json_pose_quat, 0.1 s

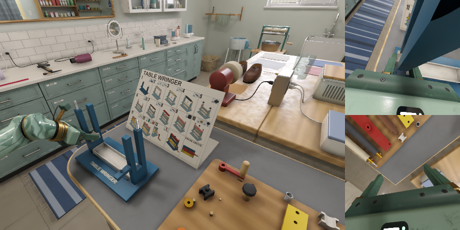R 499 -462 288, -1 -1 -100, 87 50 -1, 110. L 648 404 87, 67 -35 -65, -46 -89 0, 31. Base. Head 8 33. Camera 185 13 519, 83 12 -55, 15 -99 0
{"right": {"position": [0.499, -0.462, 0.288], "rotation": [0.003, -0.501, -0.865, 0.005], "gripper": 0.110}, "left": {"position": [0.648, 0.404, 0.087], "rotation": [0.097, 0.884, -0.215, 0.404], "gripper": 0.031}, "base": [0.000, 0.000, 0.000], "head": [0.147, 0.578]}

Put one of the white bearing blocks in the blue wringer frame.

{"right": {"position": [0.500, -0.462, 0.288], "gripper": 0.070}, "left": {"position": [0.649, 0.404, 0.086], "rotation": [0.097, 0.884, -0.216, 0.404], "gripper": 0.041}}
